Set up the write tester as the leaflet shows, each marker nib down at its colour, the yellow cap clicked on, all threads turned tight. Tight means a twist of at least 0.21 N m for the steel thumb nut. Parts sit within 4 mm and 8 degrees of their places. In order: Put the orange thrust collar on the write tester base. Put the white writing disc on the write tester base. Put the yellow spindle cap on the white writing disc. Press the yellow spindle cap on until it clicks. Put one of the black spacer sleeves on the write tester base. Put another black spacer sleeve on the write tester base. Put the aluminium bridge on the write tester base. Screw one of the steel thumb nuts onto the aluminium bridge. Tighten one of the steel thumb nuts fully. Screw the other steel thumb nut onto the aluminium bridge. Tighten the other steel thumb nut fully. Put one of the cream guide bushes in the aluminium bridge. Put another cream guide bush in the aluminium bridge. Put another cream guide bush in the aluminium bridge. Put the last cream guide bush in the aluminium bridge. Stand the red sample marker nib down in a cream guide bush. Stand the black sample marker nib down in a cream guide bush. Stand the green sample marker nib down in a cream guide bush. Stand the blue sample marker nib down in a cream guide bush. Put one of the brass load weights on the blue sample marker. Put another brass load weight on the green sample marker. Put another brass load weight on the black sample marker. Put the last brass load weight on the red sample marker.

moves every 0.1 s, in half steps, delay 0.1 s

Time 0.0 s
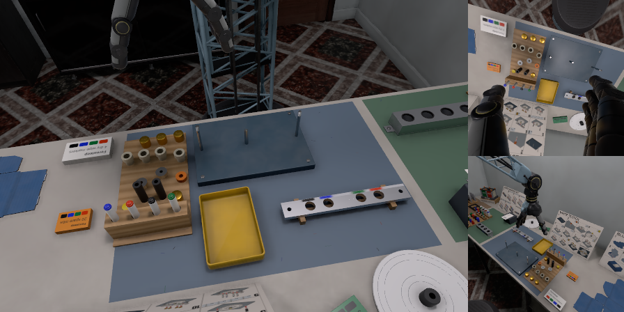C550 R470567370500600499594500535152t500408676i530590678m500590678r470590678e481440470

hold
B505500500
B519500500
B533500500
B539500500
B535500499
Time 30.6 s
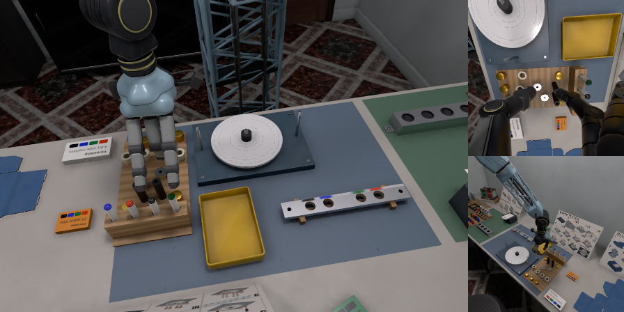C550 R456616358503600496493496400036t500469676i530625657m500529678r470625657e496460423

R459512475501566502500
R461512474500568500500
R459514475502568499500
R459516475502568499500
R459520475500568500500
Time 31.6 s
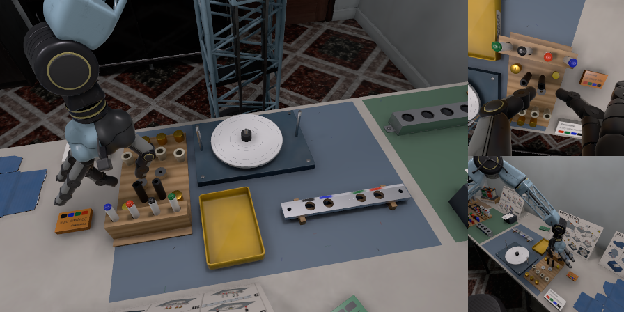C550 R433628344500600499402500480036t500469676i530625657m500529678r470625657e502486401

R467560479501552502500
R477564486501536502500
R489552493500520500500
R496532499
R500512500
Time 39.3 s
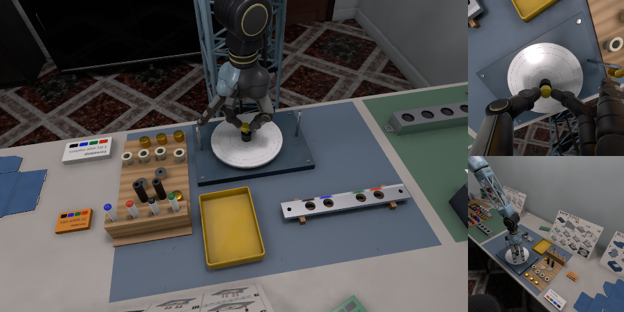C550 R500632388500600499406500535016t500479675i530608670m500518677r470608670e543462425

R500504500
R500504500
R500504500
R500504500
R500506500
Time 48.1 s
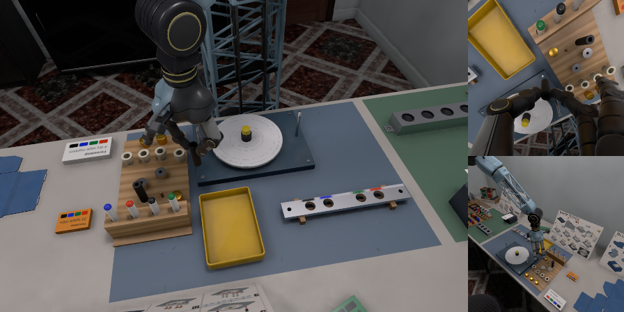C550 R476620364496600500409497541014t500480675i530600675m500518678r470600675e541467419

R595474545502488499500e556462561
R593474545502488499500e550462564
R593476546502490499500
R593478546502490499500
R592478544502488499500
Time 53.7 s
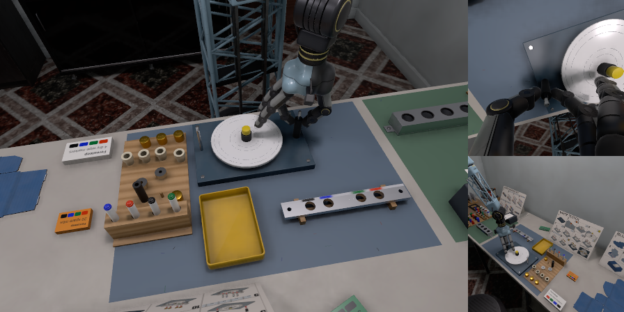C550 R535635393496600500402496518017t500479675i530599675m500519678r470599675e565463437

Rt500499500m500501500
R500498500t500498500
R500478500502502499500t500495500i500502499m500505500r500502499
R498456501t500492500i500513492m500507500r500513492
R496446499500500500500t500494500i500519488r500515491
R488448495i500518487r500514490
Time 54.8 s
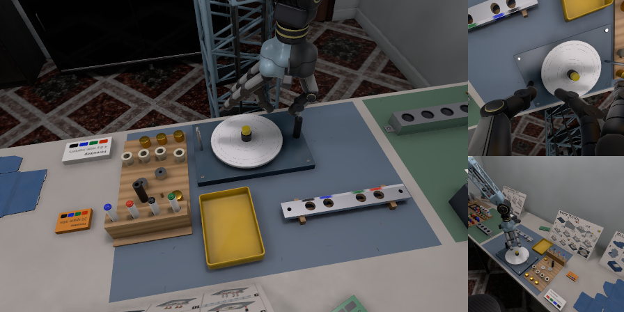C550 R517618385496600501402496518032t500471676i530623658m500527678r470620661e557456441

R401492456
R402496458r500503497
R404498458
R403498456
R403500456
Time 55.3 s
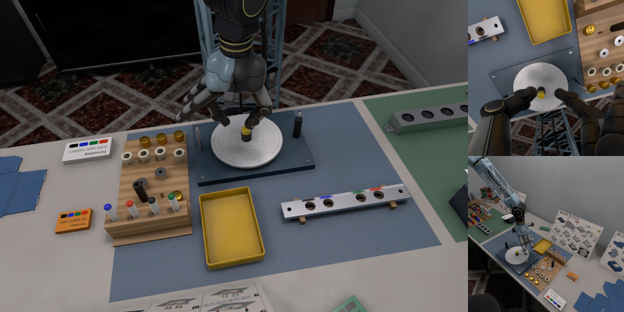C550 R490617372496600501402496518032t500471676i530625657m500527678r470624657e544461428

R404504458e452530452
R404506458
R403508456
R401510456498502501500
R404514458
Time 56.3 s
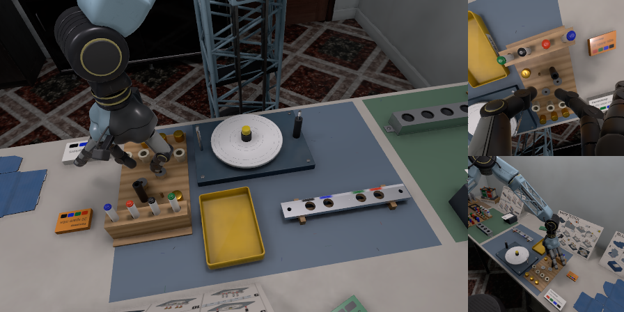C550 R441625349497600501402496519033t500471676i530625657m500527678r470625657e514483403

R474530489e476526484
R493522496e491514490
R502512499e499506496
hold
hold
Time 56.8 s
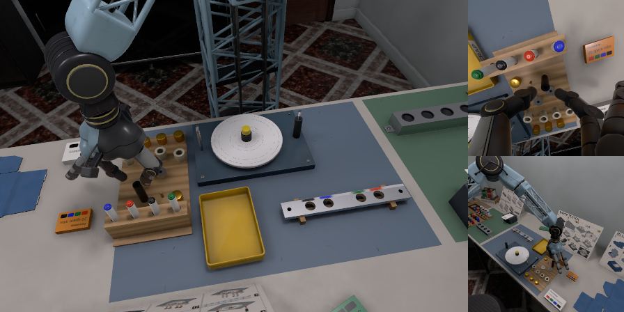C550 R438631347496600501402496519033t500471676i530625657m500527678r470625657e510487400

R500498500
hold
hold
R500518500
R500536500
R500540500
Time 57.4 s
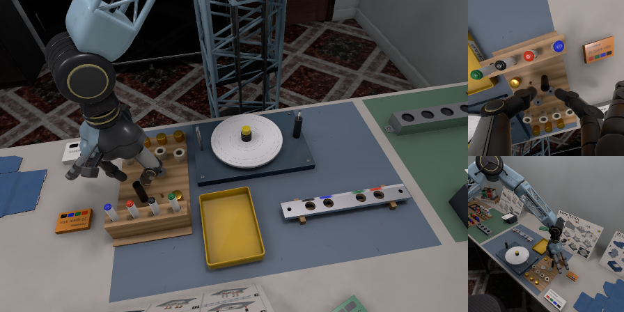C550 R438633347496600500402496519033t500471676i530625657m500527678r470625657e510489399

R500530500
R499516502
hold
R500500500
hold
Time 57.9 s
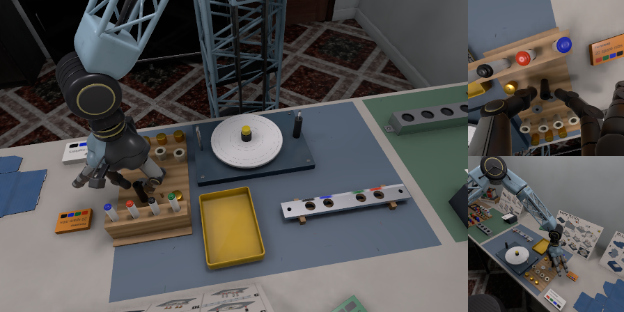C550 R437638347496600500402496519033t500471676i530625657m500527678r470625657e508492397

hold
hold
R500498500500498500500t500503500m500496500
Rt500506500m500495500
Rt500510500m500495500
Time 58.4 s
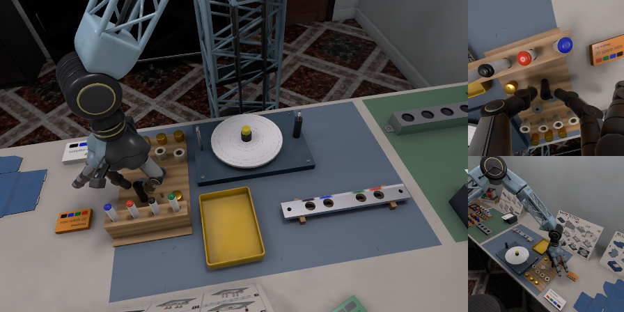C550 R437638347496600500402496518028t500473676i530625657m500524678r470625657e508491398

Rt500504500m500495500
Rt500504500m500495500
Rt500501500m500497499
Rt500505499i500497502m500493498r500496503
R500496500t500508497i500493506m500489495r500493506
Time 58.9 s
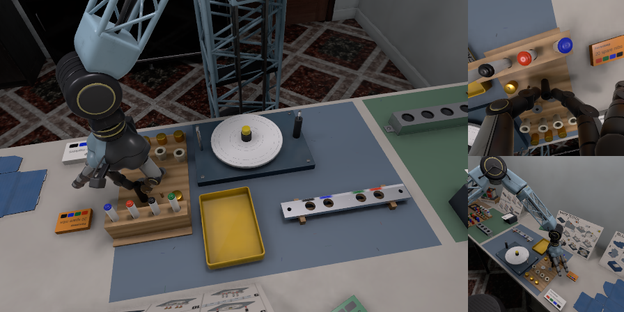C550 R437638347496600500402496518017t500479676i530624658m500519678r470624658e508491398

R500480500t500509497i500493506m500488495r500492506
R503462503i500492506m500488496r500492506
R512450513i500492506r500492506
R524446524i500492506r500492505
R540444542500502500500i500492505r500492505
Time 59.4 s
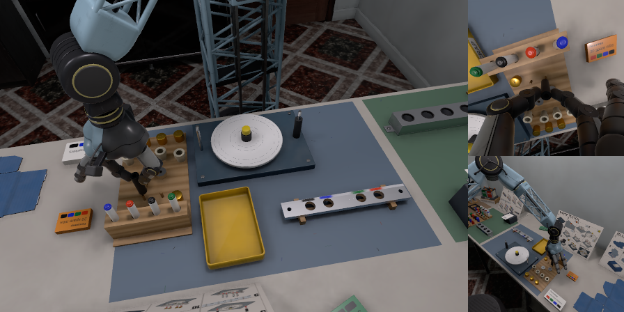C550 R440628350496600500402496518014t500480675i530612667m500518678r470611667e512483402

R554442557i500492505r500492505
R563444565i500492504r500492504e553432553
R564448567i500492504r500492504e554436557
R567454570i500493504r500493504
R567458570i500493503
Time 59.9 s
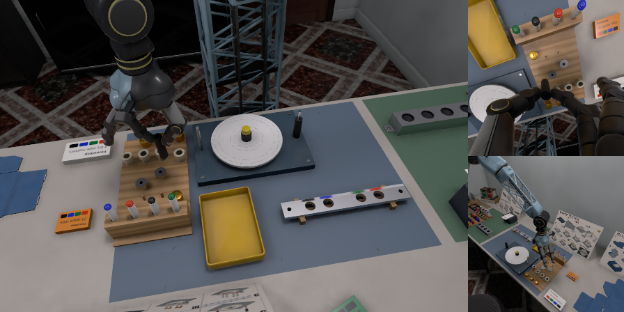C550 R456614367496600499402496519014t500480675i530600674m500518678r470599673e524464418

R564464567r500495503
R557474560
R545488547
R533502534
R518514518
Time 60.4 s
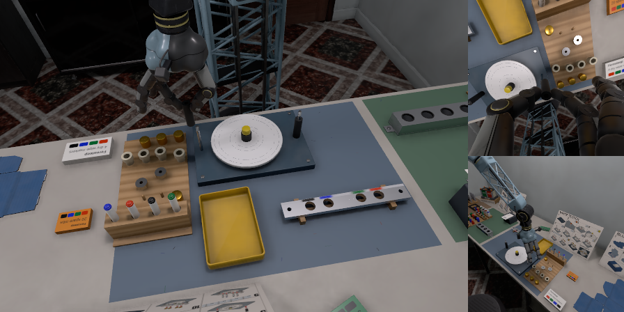C550 R469609382496600499402496519014t500480675i530595676m500518678r470595676e531454432

R506518505
R500514500502500499500
hold
hold
hold
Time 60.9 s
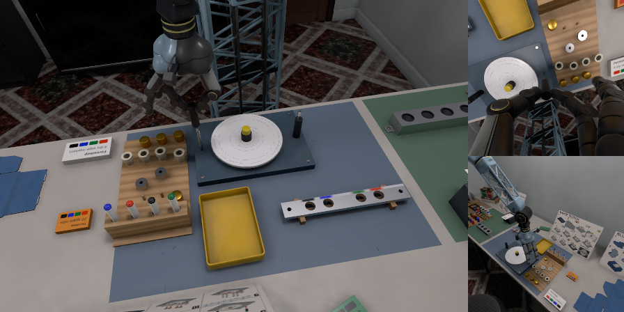C550 R470611383496600500402496519014t500480675i530595676m500518678r470595676e531455430

hold
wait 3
R502502501501500502500
R504504501
R504506501
R500508500498500501500
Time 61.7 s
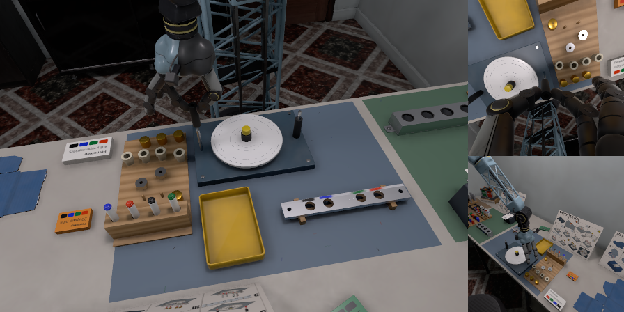C550 R471612383495600501402495519014t500480675i530595676m500518678r470595676e532455430

R498510501
R500510500
R502510499
R500510500
R500508500
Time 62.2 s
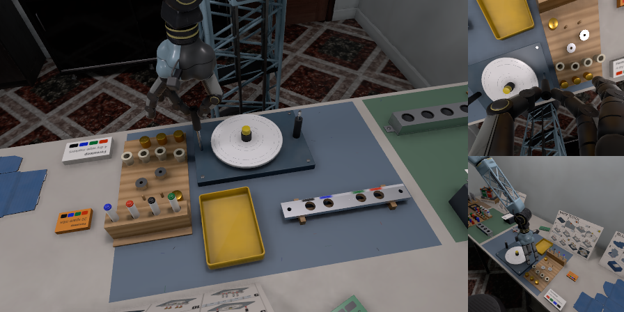C550 R471615383495600500402495519014t500480675i530595676m500518678r470595676e531457428

R500508500
R500508500
R500510500
R500510500
R500506500
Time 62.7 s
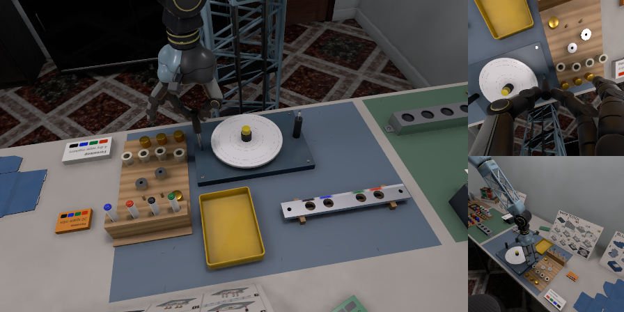C550 R471618383495600500402495519014t500480675i530595676m500518678r470595676e530458426

hold
R501500502
hold
R500500500
R500508500
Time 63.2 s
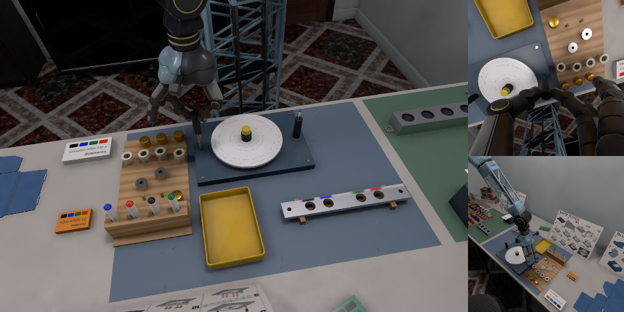C550 R471618383495600500402495519014t500480675i530595676m500518678r470595676e530458426

R500526500
R500540500
R500546500
R500546500e487528469
R500548500
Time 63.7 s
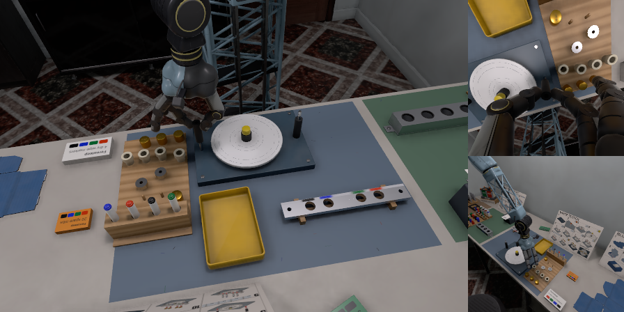C550 R471628383495600500402495519014t500480675i530595676m500518678r470595676e527464419

R500542500
R501530502
R501516502
R500506500
R500502500
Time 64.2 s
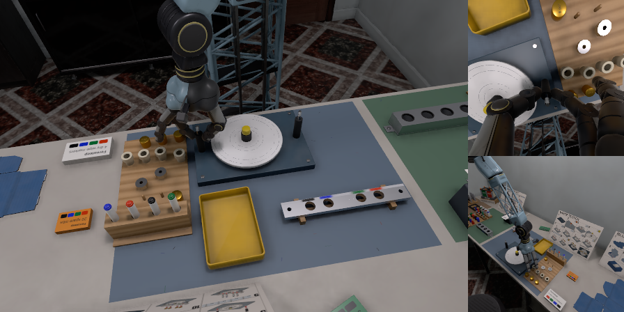C550 R471635383495600500402495519014t500480675i530595676m500518678r470595676e524468415

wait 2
Rt500504499m500493498
Rt500487506i500499501m500508503r500499501
Rt500458508i500497501m500537507r500497501
Rt500438503i500496502m500555505r500496502
Rt500444496m500558497r500497501
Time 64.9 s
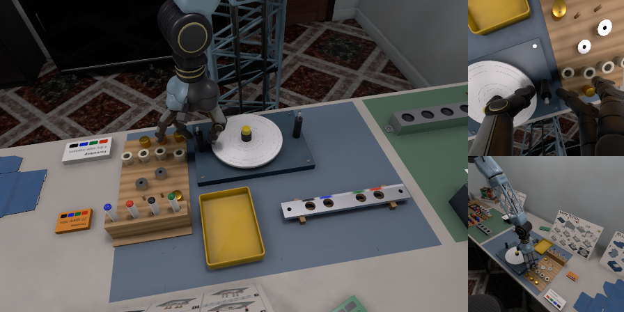C550 R471635383495600500402495519081t500447684i530592677m500551685r470592677e524468415

Rt500463493m500537494
Rm500521494
Rt500490497
Rt500493497
R500488500t500500498i500496500m500498499r500496500
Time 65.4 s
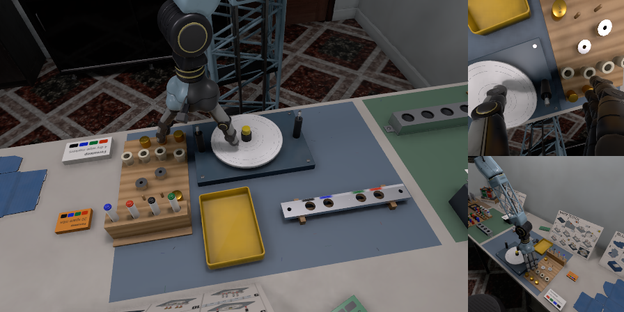C550 R471635383495600500402495519152t500409677i530591678m500590678r470591678e524468415

R500466500t500506499i500493500m500493500r500493500
R502454499t500509500i500491500m500491500r500491500
R504452499500498500500t500510500i500490500m500490500r500490500
R516464491502488499500t500509500i500490500m500490500r500490500
R541478477502472499500t500508500i500490500m500490500r500490500
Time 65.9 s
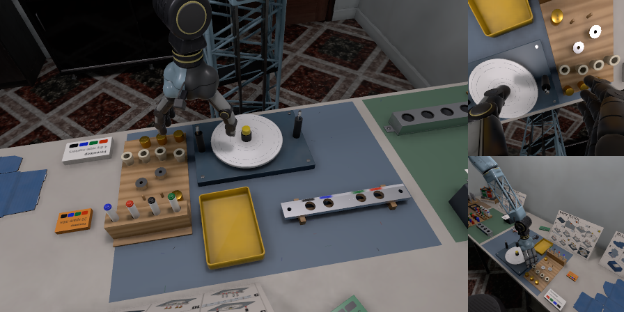C550 R472625382495600500401495515132t500421677i530576678m500576679r470576679e528461422

R564490464500458500500t500507500i500490500m500490500r500490500
R584498454500446500500t500506500i500489500m500489500r500489500
R594504451500440500500t500506499i500489500m500489500r500489500
R596508451500438500500t500507499i500489500m500489500r500489500
R596510451500438500500t500508500i500489500m500489500r500489500
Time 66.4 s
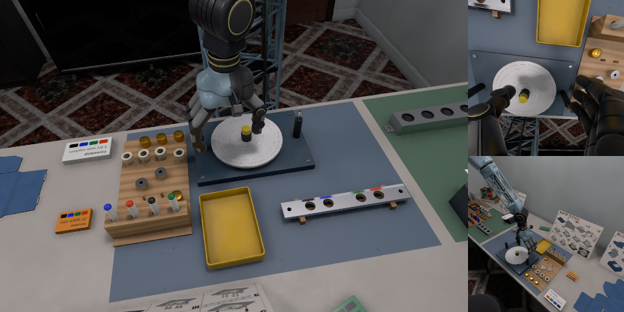C550 R495625371495600498406495466106t500430676i530560678m500560678r470560678e536460425

R593512449500438500500t500509500i500489500m500489500r500489500
R594514451500438500500t500510500i500489500m500489500r500489500
R594516451499438498500t500510500i500489500m500489500r500489500
R594518451499440498500t500510500i500488500m500488500r500488500e521520487
R594518451499440498500t500510500i500495500m500495500r500495500e525524486
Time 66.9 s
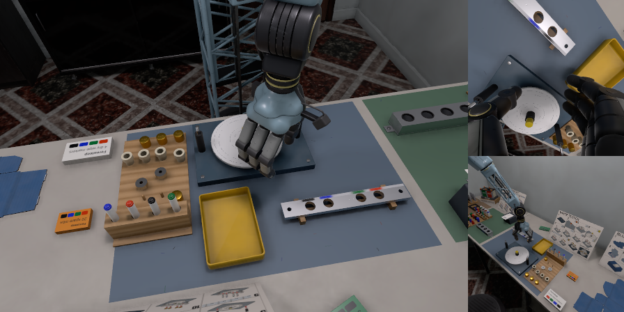C550 R521629358497600496441495419076t500443676i530543678m500543678r470543678e544465423

R594520451500438500500t500510500i500495500m500495500r500495500e520526484
R592520452500440500500t500510500i500496500m500496500r500496500e515528479
R590522450499442498500t500511500e514530477
R586526454499442498500t500501499
R576528461499450498500t500504499i500496499m500497499r500496499
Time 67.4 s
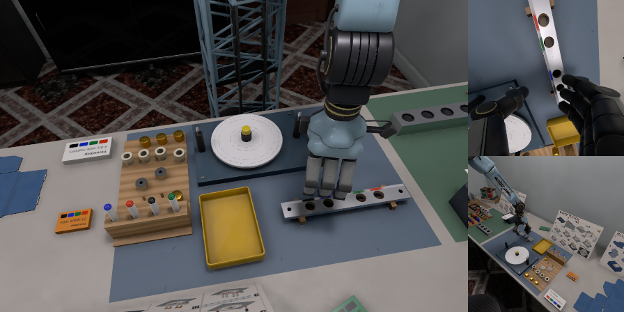C550 R546635345499600496495496400058t500456676i530537678m500537679r470537678e550473417

R561528467499460498500i500499500m500499500r500499500
R540526480499474498500t500505500
R518522490499488498500t500501500
R503516497t500503499i500498499m500498499r500498499
Rt500502501i500500499m500500499r500501500
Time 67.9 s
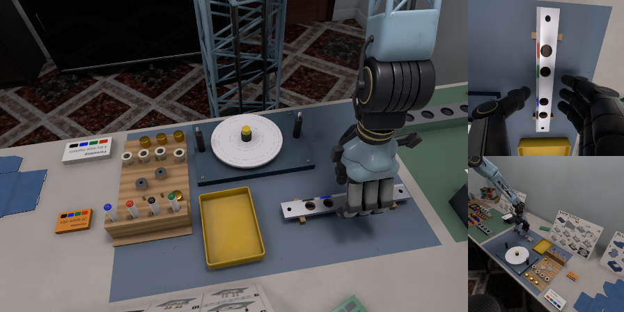C550 R556641340501600496516496401053t500459675i530536678m500536678r470536678e551480413

Rt500502500i500501500m500501500r500501500
R501500502
Rt500501500
hold
hold
R500516500
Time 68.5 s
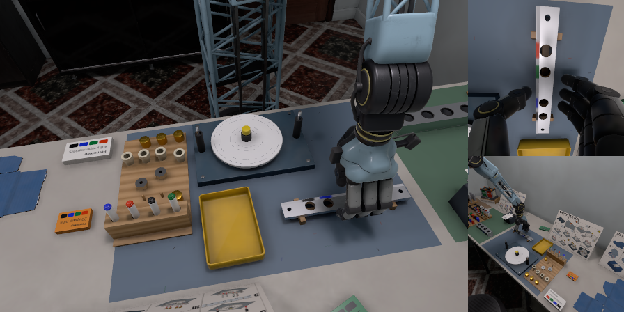C550 R556641341501600496516496401052t500461676i530537678m500537678r470536678e551480413

R499532502
R499536502
R501526502
R501512502
R501504502
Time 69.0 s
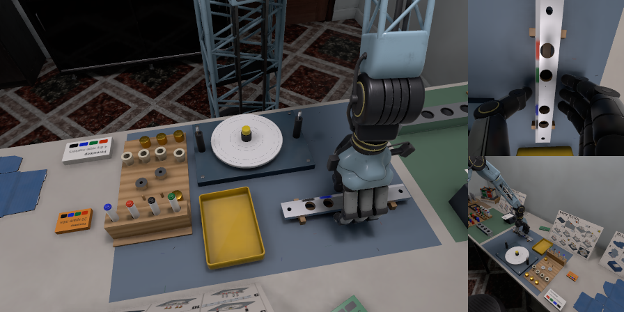C550 R556648341501600496516496401052t500461676i530537678m500537678r470536678e551485409

hold
hold
R500500500t500503500i500496500m500496500r500496500
Rt500507500i500493500m500493500r500493500
Rt500510500i500490500m500490500r500490500
Rt500507500i500494500m500499500r500499500
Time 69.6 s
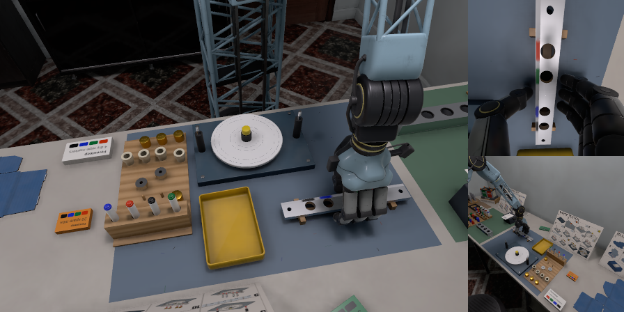C550 R556648341501600496516496401043t500465676i530532678m500532678r470532678e551485409

Rt500505499i500497499m500497499r500497499
Rt500511497i500495499m500494499r500494499
Rt500517494i500491497m500490497r500490497
R500496500t500517494m500491498r500490498
R497482503t500518494i500490497m500490497r500490497
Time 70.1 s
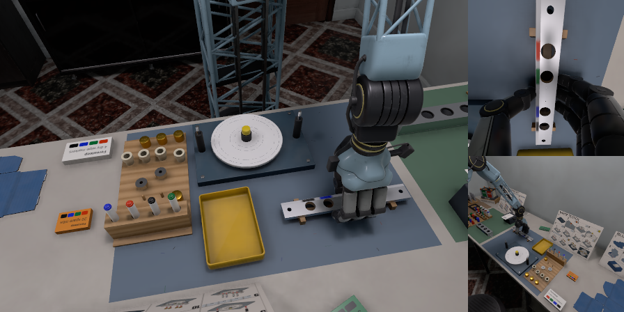C550 R556648341501600496516496401033t500471675i530527678m500527678r470527678e551484409

R490466509m500490498
R470454526
R450448544
R434448559
R428450567
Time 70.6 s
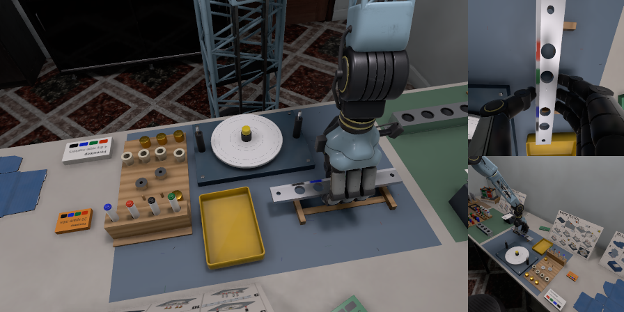C550 R546637350501600495516495401032t500471675i530527677m500527678r470527678e544472416

R424454568
R422458569
R423462571
R424464573
R423466571
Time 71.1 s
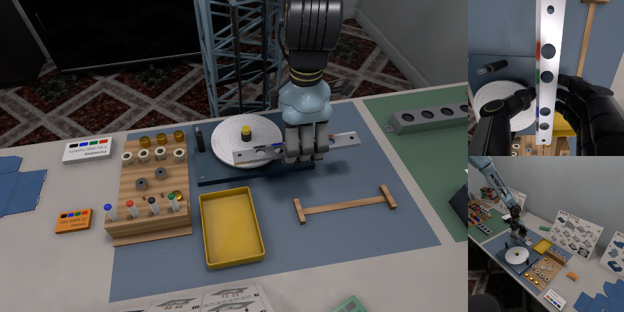C550 R525626368501600495516495401032t500471675i530527677m500527678r470527678e528456428

R423468571
R424474568
R431482564
R444492552
R458502535
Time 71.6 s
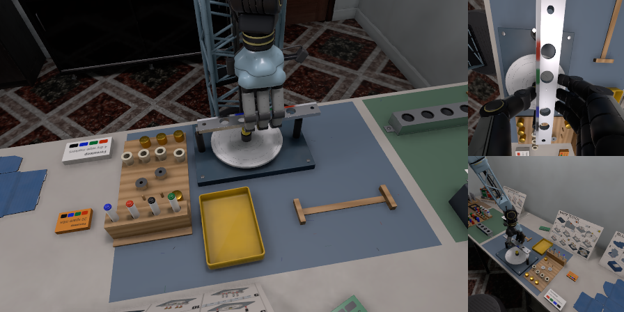C550 R505621385501600495516495401032t500471675i530527677m500527678r470527678e514447437

R478514519
R493518506
R500512500
hold
hold
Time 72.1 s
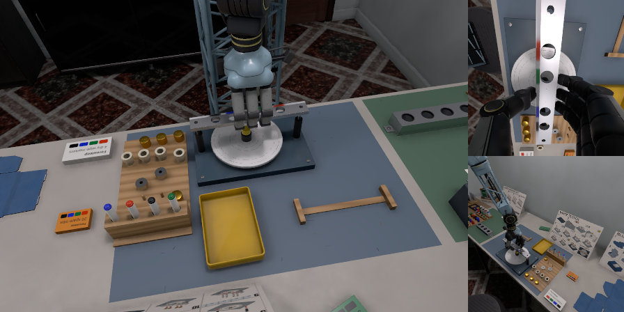C550 R502624388501600496516496401032t500471675i530527677m500527678r470527678e512449435

hold
hold
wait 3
R499500502496500501500
R499502502
R501506502
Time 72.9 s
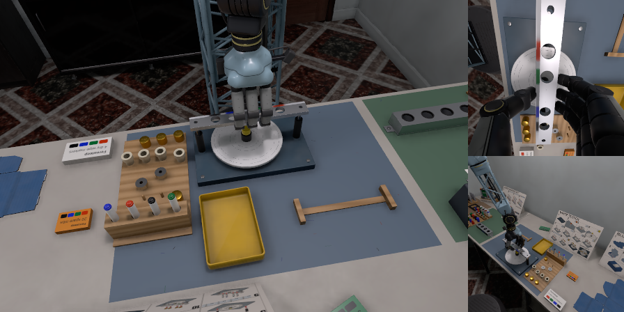C550 R502624388500600494516494401032t500471675i530527677m500527678r470527678e512449435

R500508500
R500508500
R501508502
R501510502
R500510500
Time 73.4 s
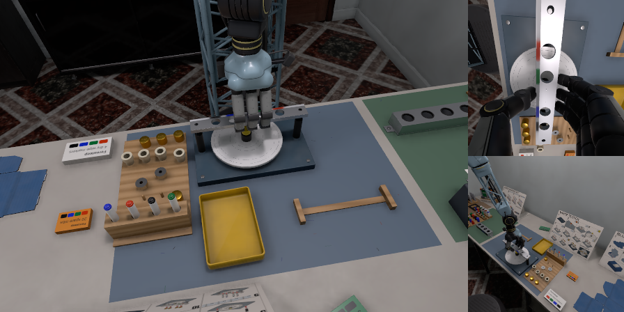C550 R502627388500600494516494401032t500471675i530527677m500527678r470527678e511450433

R500508500t500517495i500491498m500489497r500490497
R500508500
R500508500
R500508500
R500508500
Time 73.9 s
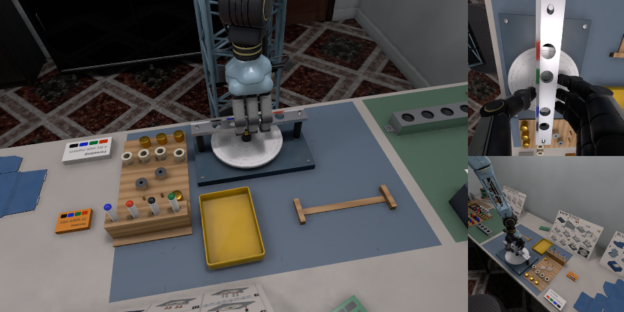C550 R502630388500600494516494401032t500471675i530527678m500527678r470527678e510452431

R500508500
R500508500
R500506500
hold
R500498500
hold
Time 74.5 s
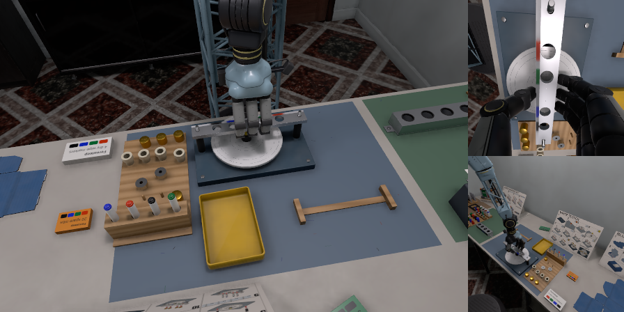C550 R502631388500600494516494401032t500471675i530527678m500527678r470527678e510453429

hold
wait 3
R500500500t500513497i500496500m500493498r500496500
Rt500497504i500521505m500510504r500520505
Rt500466508i500557502m500536506r500560501
Rt500447504i500587483m500553502r500587483
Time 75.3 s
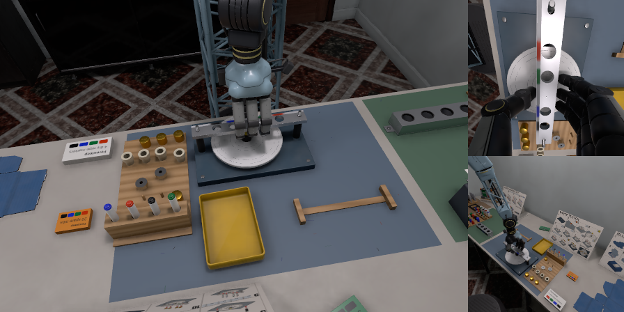C550 R502631388500600494516494401052t500464680i530550684m500540682r470550683e510453429

Rt500444496m500545497
Ri500540478m500528494r500539479
Ri500516489m500515496r500517487
Rt500494498i500509492
Rt500495498i500505496m500504499
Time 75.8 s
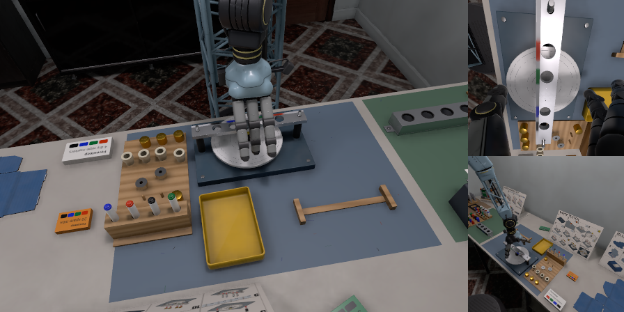C550 R502631388500600494516494401152t500410677i530622659m500590678r470623658e510453429

R501488502t500501499m500496500
R501468502t500505499m500492500
R496458499500502500500t500509499m500490499
R488460495500508500500t500510499m500490499
R471468486500522500500t500510500m500490500
